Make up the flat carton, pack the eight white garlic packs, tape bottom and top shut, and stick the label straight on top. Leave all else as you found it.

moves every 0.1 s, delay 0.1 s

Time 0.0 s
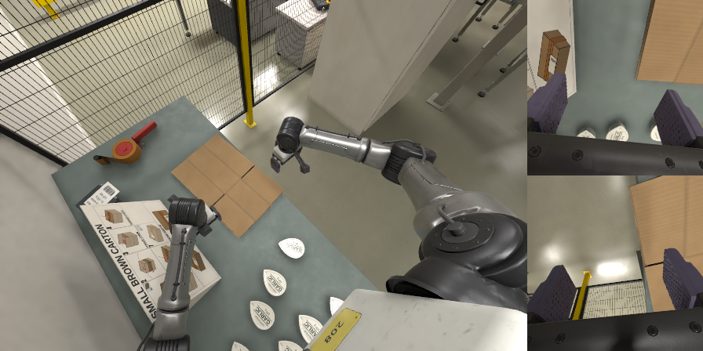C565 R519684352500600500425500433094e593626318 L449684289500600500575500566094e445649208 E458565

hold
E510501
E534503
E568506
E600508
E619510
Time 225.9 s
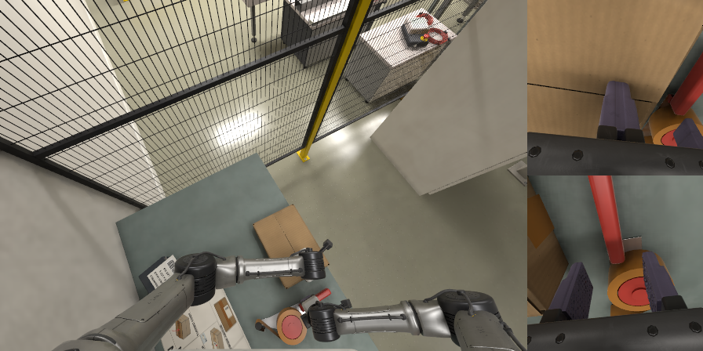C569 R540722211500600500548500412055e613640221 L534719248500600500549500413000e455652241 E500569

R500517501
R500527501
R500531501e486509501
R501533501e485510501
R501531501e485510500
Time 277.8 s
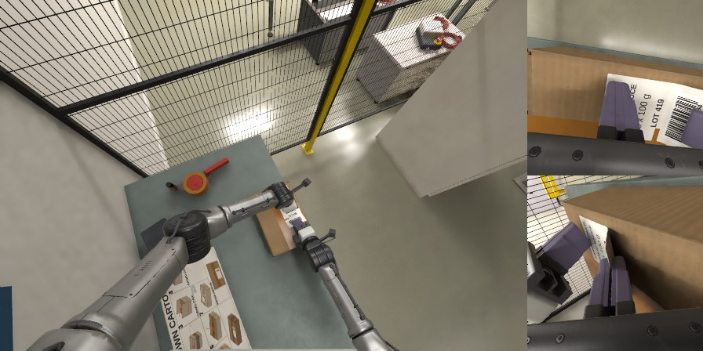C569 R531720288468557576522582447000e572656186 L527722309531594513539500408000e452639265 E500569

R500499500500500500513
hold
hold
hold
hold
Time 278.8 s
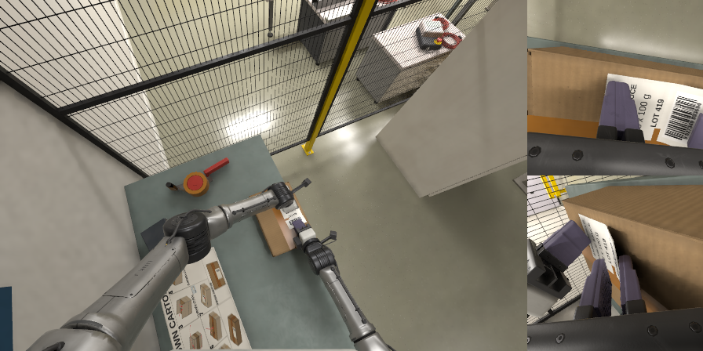C569 R532720286468557576522582448013e573655183 L527722309531594513539500408000e452639265 E500569

R505483490
R502479496e502496487
R500481499e499497491 Le501498502
R500488500
hold
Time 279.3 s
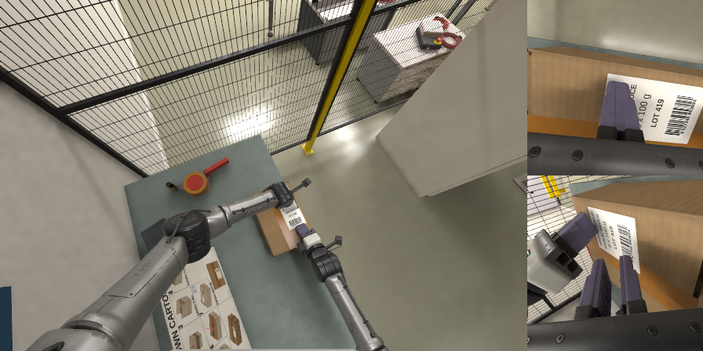C569 R533713281468557576522582447014e575652176 L527722309531594513539500408000e452638266 E500569

hold
hold
R496501509498500499487
R491502520497500499500
R485504535495500498500
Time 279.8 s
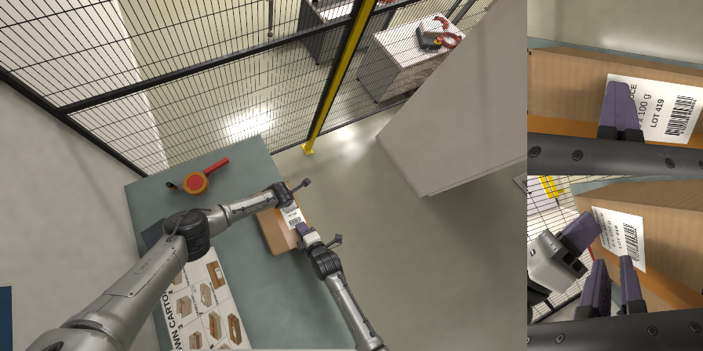C569 R532712285469559575523581446014e573654180 L527722309531594513539500408000e452638266 E500569

R483509541494500497500
R487515531496500498500
R494521513
R500521501499500500500
R501515499499500500500
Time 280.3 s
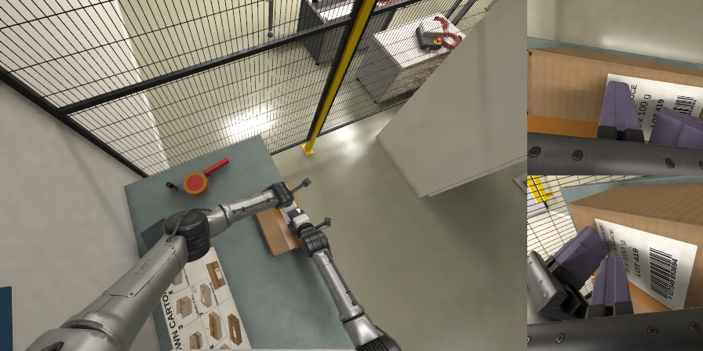C569 R527719297470564571525577441000e568658193 L527722309531594513539500408000e452638266 E500569

R503509494
R505505489
R506504485
R507504483
R508504482e503497485
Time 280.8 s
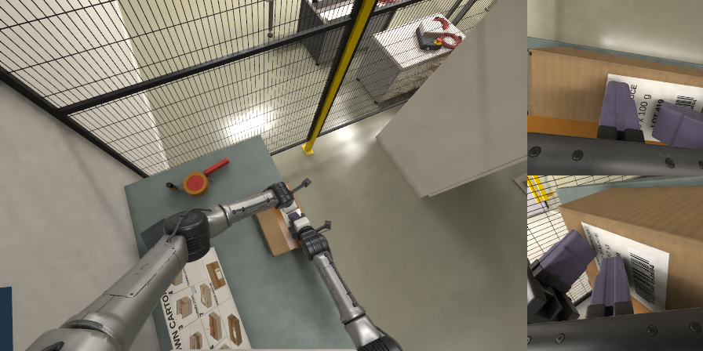C569 R528721295470563571524577442000e568658193 L527722309531594513539500408000e452638266 E500569

R508504481
R507504482
R507504484
R505504488
hold
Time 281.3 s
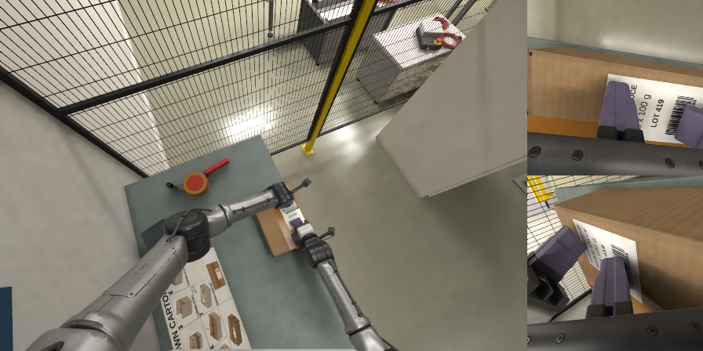C569 R530721289470563572524578442000e570656187 L527722309531594513539500408000e452638266 E500569

hold
R503496493498500499540 L498495499501500500540
R506487493498500499540 L494485497501500500540
R514476500500500500540 L485471493500500500540
R525471510500500500540 L473463491500500500540
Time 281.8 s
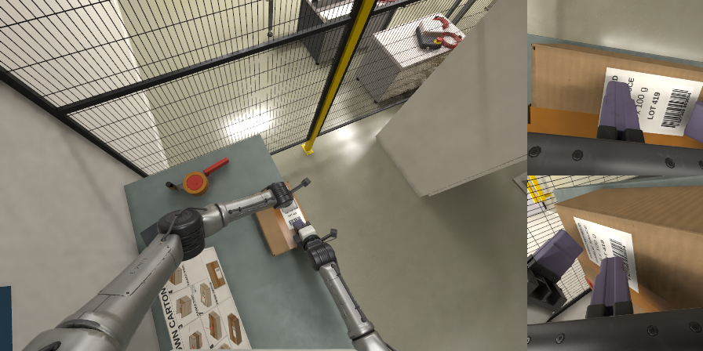C569 R533716287470564571525577441002e574655184 L524716307531594513539500408000e444638267 E500569

R537471517500500500540 L463460486500500500540
R545473521500500500539e544490514 L457460481500500500540
R548476522e545488517 L455461481500500500532
R545478521e543486518 L456463482
R534483516e533488515 L466471485
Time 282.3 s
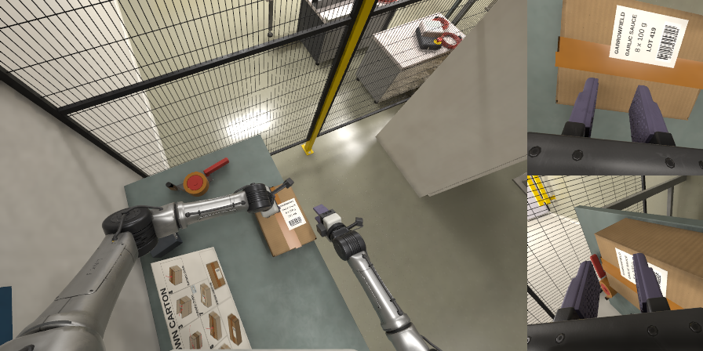C569 R553704296470564571525577441043e591651189 L505697300531594514539501408041e419635267 E500569

R522489511e521492510 L477481490
R510495505 L488491495
R503498502
hold
hold
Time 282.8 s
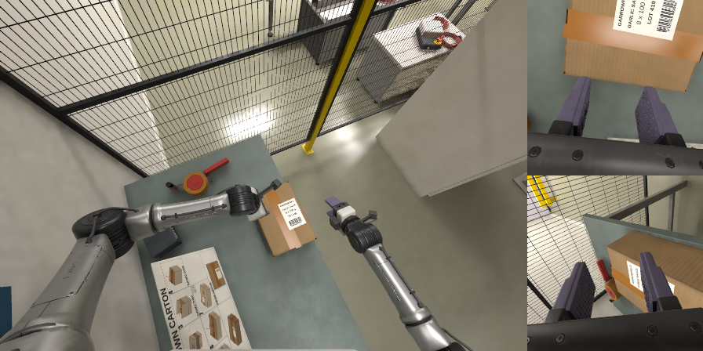C569 R561700300470564571525577441050e601647193 L497690296531594514539501408050e406631266 E500569

L500500500
hold
hold
hold
hold
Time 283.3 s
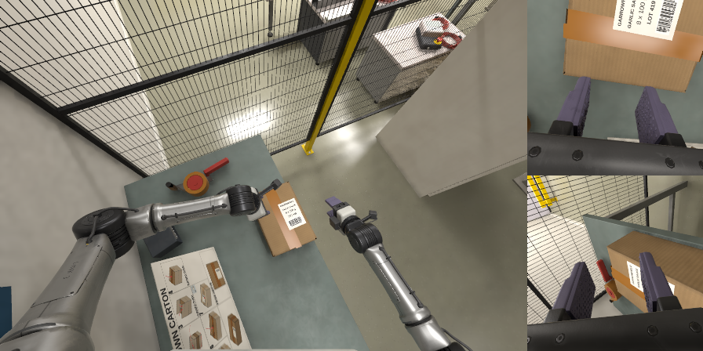C569 R561700300470564571525577441050e601647193 L497690296531594514539500408050e406631266 E500569

hold
hold
hold
hold
hold
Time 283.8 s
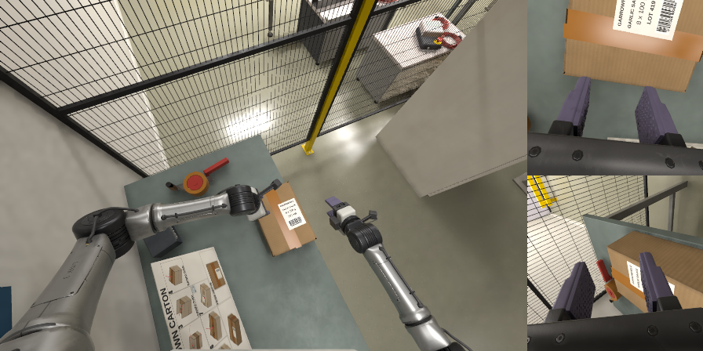C569 R561700300470564571525577441050e601647193 L497690296531594514539500408050e406631266 E500569

done
